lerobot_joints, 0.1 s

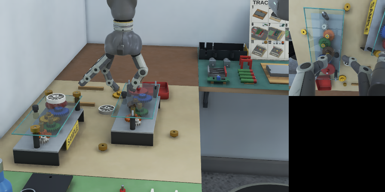R joints -27 56 -8 90 2 41 1, 618 215 136, 0 0 -100, 100 2 0, 31, tips 0 -28 176, 30 125 157, 0 26 178, -30 124 157. Torso joints 900. Base. Camera 400 1452 603, 11 -92 -37, -99 -13 1
{"j1.pos": -27.0, "j2.pos": 55.8, "j3.pos": -8.3, "j4.pos": 89.8, "j5.pos": 1.5, "j6.pos": 40.9, "j7.pos": 0.7, "grip.pos": 20, "thumb_x.pos": 0.0, "thumb_y.pos": -28.0, "thumb_z.pos": 175.8, "index_x.pos": 30.3, "index_y.pos": 124.7, "index_z.pos": 157.1, "middle_x.pos": 0.0, "middle_y.pos": 25.9, "middle_z.pos": 178.3, "ring_x.pos": -30.3, "ring_y.pos": 124.4, "ring_z.pos": 157.4, "t1.pos": 900.3, "forward.pos": 0.0, "left.pos": 0.0, "turn_left.pos": 0.0}

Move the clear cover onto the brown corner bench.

{"j1.pos": -26.8, "j2.pos": 57.3, "j3.pos": -8.0, "j4.pos": 89.4, "j5.pos": 2.0, "j6.pos": 39.6, "j7.pos": 1.0, "grip.pos": 20, "thumb_x.pos": 0.0, "thumb_y.pos": -28.2, "thumb_z.pos": 175.8, "index_x.pos": 30.3, "index_y.pos": 125.2, "index_z.pos": 156.6, "middle_x.pos": 0.0, "middle_y.pos": 25.5, "middle_z.pos": 178.2, "ring_x.pos": -30.3, "ring_y.pos": 124.6, "ring_z.pos": 157.3, "t1.pos": 900.3, "forward.pos": 0.2, "left.pos": 0.0, "turn_left.pos": 0.0}
